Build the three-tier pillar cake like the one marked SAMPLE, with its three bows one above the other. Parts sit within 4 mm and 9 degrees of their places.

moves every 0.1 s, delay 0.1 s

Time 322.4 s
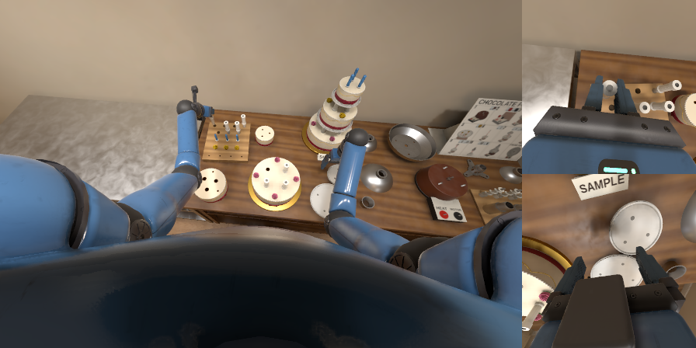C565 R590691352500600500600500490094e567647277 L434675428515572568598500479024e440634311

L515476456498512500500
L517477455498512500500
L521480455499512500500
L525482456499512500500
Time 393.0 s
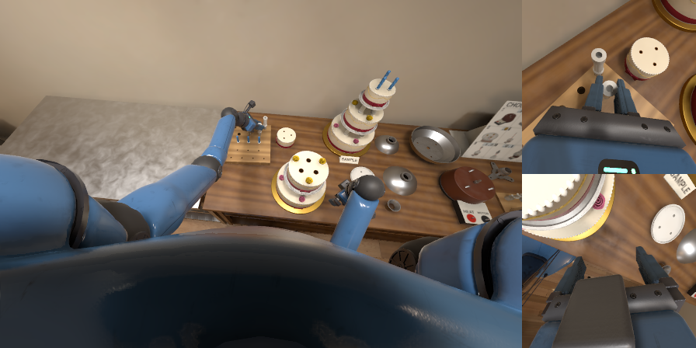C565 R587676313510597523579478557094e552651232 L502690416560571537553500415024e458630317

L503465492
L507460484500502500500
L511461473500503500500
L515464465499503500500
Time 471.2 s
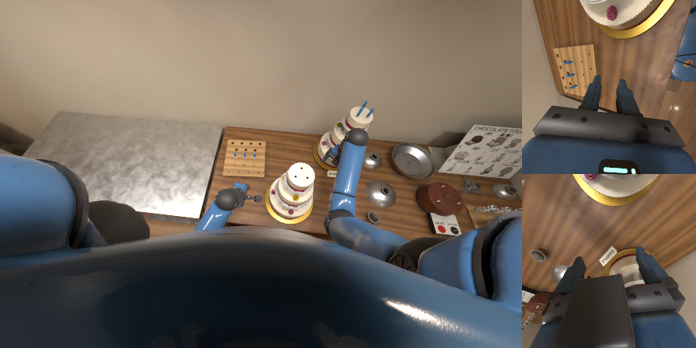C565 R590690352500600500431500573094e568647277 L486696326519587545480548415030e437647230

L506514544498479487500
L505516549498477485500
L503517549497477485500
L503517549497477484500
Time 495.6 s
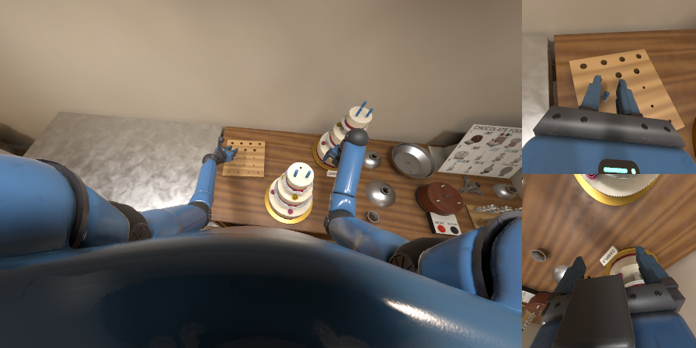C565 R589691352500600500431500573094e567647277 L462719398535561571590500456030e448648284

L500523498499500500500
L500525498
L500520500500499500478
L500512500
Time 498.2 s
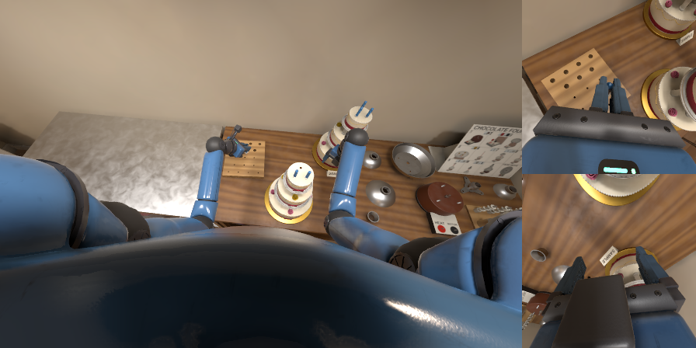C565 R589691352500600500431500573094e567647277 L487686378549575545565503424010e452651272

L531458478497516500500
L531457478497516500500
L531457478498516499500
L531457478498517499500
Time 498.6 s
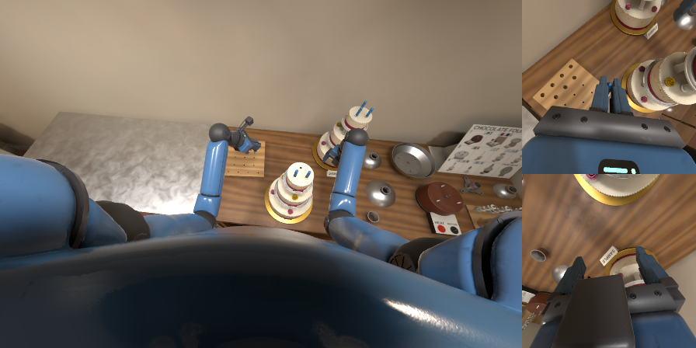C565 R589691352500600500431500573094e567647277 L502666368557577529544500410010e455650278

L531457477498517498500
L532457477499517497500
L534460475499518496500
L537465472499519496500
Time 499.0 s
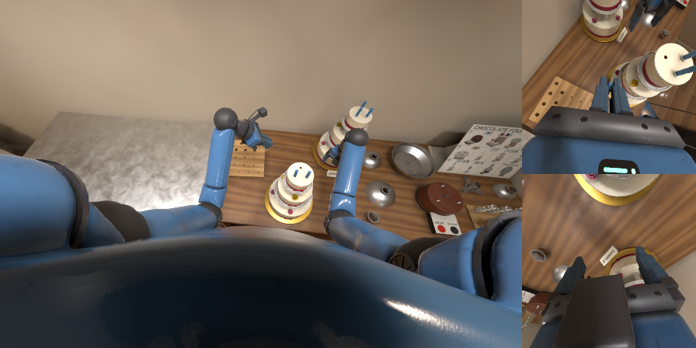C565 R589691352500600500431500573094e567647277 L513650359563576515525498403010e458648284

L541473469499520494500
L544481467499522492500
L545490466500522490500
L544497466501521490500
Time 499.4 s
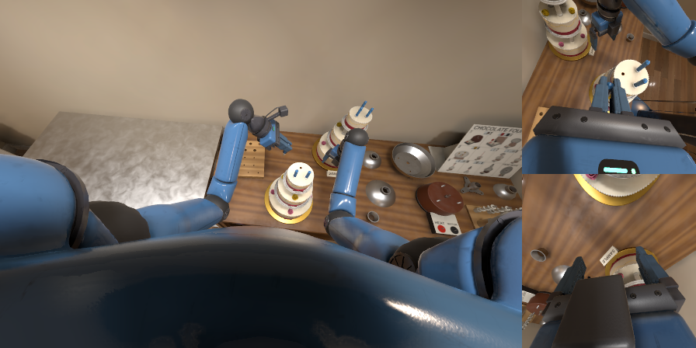C565 R589691352500600500431500573094e567647277 L534639344572569491490497401010e465645290

L534505473501516491500
L522510483500511493500
L510508492500505496500
hold
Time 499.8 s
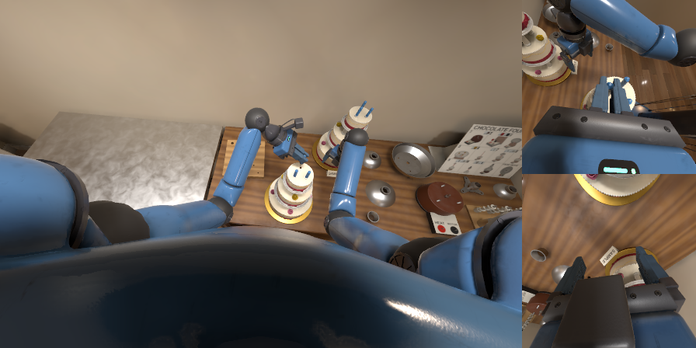C565 R589691352500600500431500573094e567647277 L544642336576562478473499404010e467646287

L500500500
hold
hold
hold
hold
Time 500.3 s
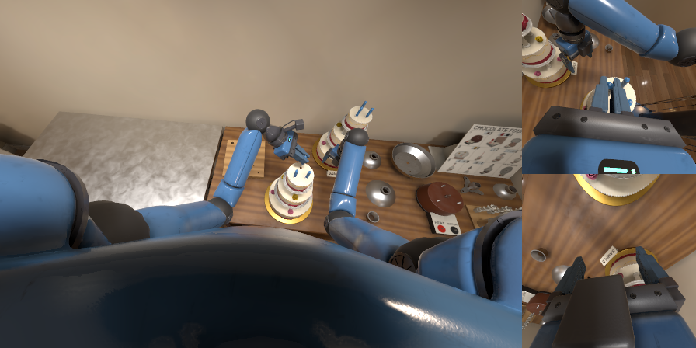C565 R589691352500600500431500573094e567647277 L545642336576561478473500404010e467646287

hold
L499503499500501500500
L499507498
L500510498
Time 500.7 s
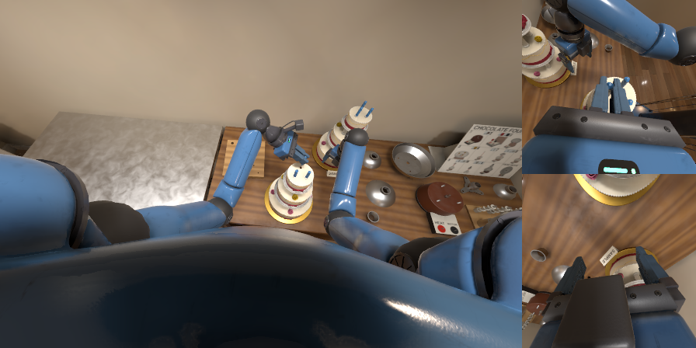C565 R589691352500600500431500573094e567647277 L544644335576561478472500404010e467646287

L500511499
L500508500
hold
hold
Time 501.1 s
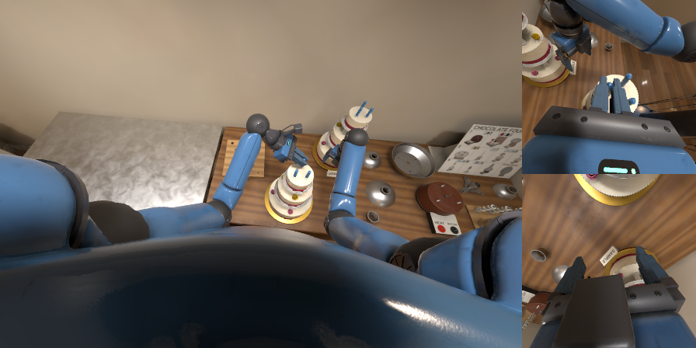C565 R589691352500600500431500573094e567647277 L545647335576561478472500404010e466647285

hold
L500506500
L500510500
L500511500
L500510500
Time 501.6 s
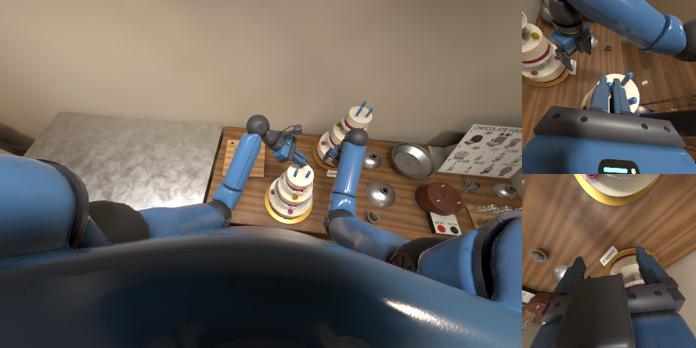C565 R590691352500600500431500573094e567647277 L545649335576561478472500404010e466647285

hold
hold
hold
L500503500500500501519
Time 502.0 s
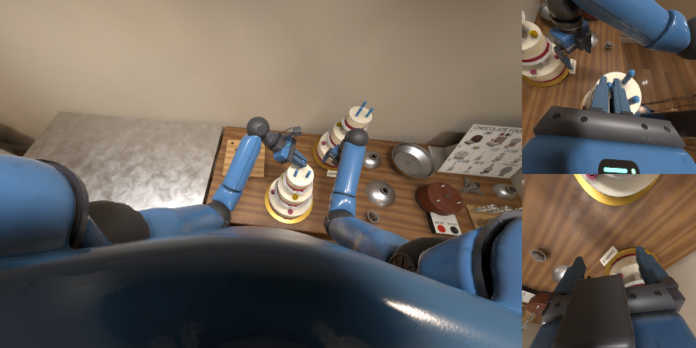C565 R589691352500600500431500573094e567647277 L545650335576561478472500404010e466647284

hold
hold
hold
L500500500
hold
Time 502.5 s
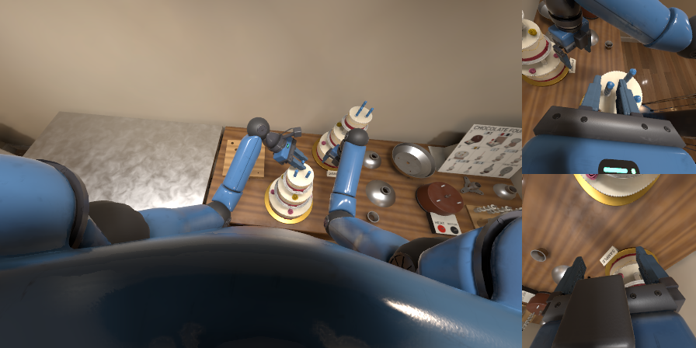C565 R589691352500600500431500573094e567647277 L545651335576561478472500404029e465647284

L500493499
L500483499
L491479502
L476484507
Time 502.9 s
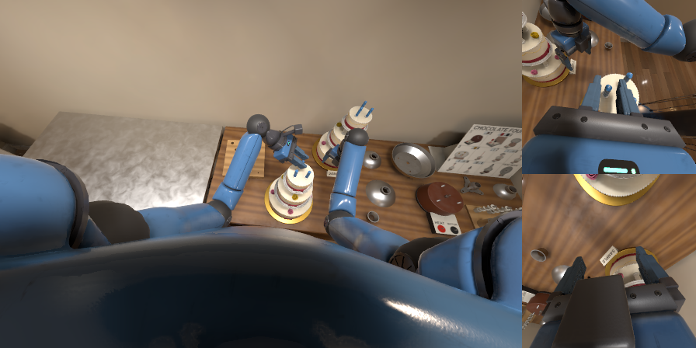C565 R589690352500600500431500573094e567647277 L544646335576562478472500404029e466647285

L465494511
L459505513
L457512513
L458515512
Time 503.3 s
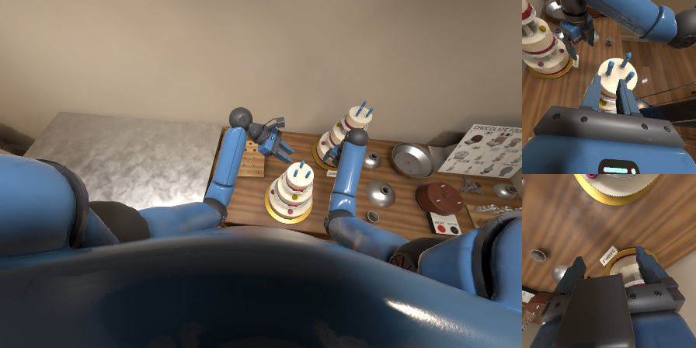C565 R589691352500600500431500573094e567647277 L529645340576562478472500404029e462647286

L464514510
L473510508
L484506505
L494503502
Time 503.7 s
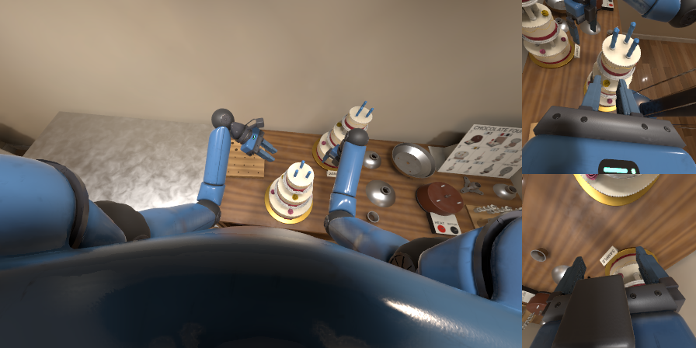C565 R590690352500600500431500573094e567647277 L514651344576561478472500404029e457648286

L499501500
hold
hold
hold
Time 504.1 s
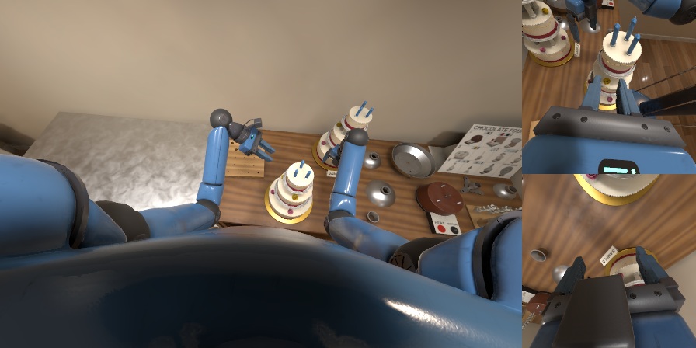C565 R589691352500600500431500573094e567647277 L513651344576562478472500404029e456648286

hold
hold
hold
hold
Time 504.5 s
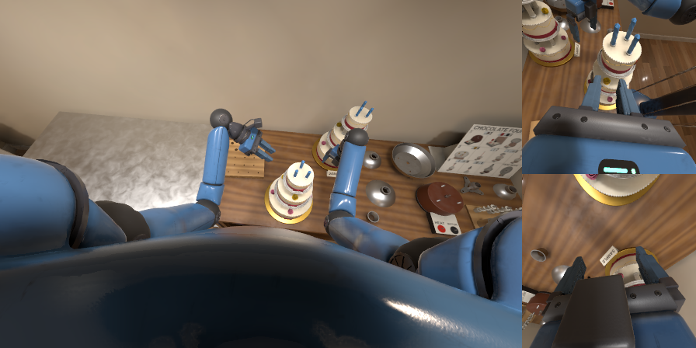C565 R589691352500600500431500573094e567647277 L513651344576562478472500404029e456648286

done
